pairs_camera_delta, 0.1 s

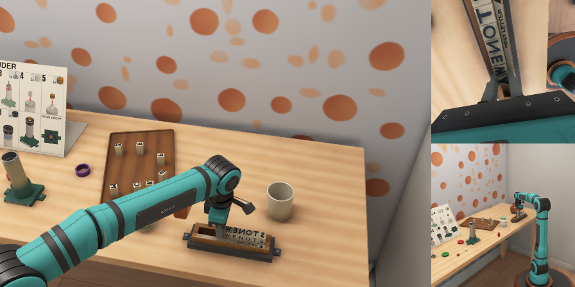R 15 252 1329, 1 76 65, -22 63 -74, 22. Camera 1118, -1 -76 -65

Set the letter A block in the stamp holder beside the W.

position x=+2 y=+3 z=+2 grip=-22
